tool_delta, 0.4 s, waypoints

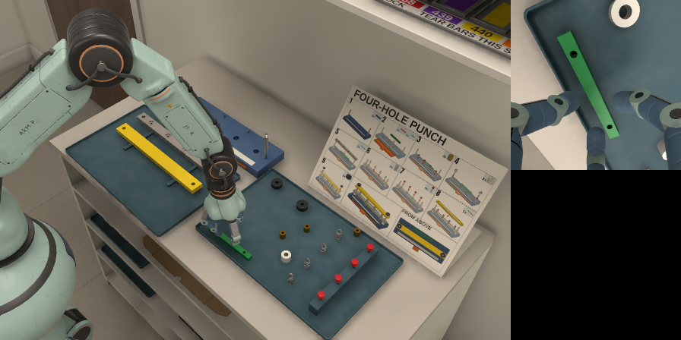R -67 1068 806, 6 100 -1, 99 -6 -9, 34, tips 0 -25 147, 22 13 147, -22 13 147. Base. Camera 1125, 0 73 69, 100 0 0

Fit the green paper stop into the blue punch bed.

R503501500499503449499t500500500i500500500m500500500
